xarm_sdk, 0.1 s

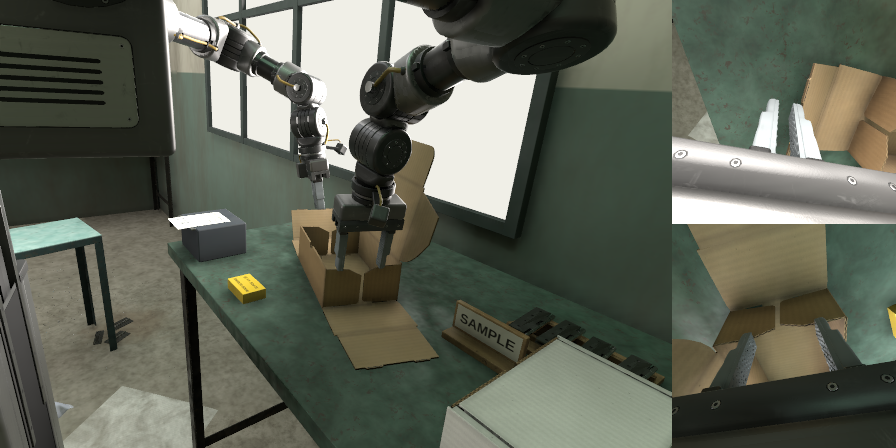R 434 -30 87, 3 16 -99, -98 19 0, 66. L 519 335 80, 13 -13 -98, -18 -98 11, 14. Base. Camera 95 -570 372, 44 84 -33, 89 -45 6
right.set_servo_cartesian([433.7, -29.8, 86.8, 179.7, 9.2, -100.8])
right.set_gripper_position(507)
left.set_servo_cartesian([519.1, 334.5, 79.5, 173.9, -8.8, -9.4])
left.set_gripper_position(105)
base.move(0.0, 0.0, 0.0)

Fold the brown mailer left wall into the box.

right.set_servo_cartesian([431.5, -30.9, 76.9, 180.1, 8.9, -100.6])
right.set_gripper_position(514)
left.set_servo_cartesian([512.7, 303.9, 116.0, 167.5, -14.5, -7.4])
left.set_gripper_position(110)
